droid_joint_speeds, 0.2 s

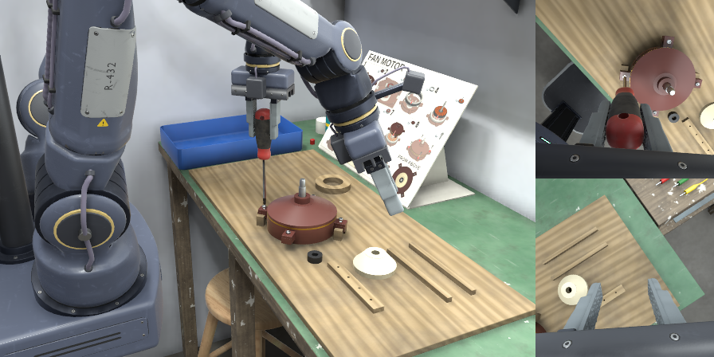R joints 8 9 10 113 130 -45 60, 465 -303 224, 38 -21 -90, -50 -87 0, 52. L joints -4 32 32 97 145 -71 95, 432 60 212, 1 0 -100, 70 -71 0, 33. Torso joints 513. Base. Camera 9 -875 568, 38 83 -41, 91 -42 0

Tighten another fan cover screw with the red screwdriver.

[0.00, 0.00, 0.00, 0.00, 0.01, -0.01, -0.01, 0.53, -0.22, -0.06, -0.32, -0.01, 0.16, 0.06, 2.09, 0.99, -0.002, 0.000, 0.000, 0.00]
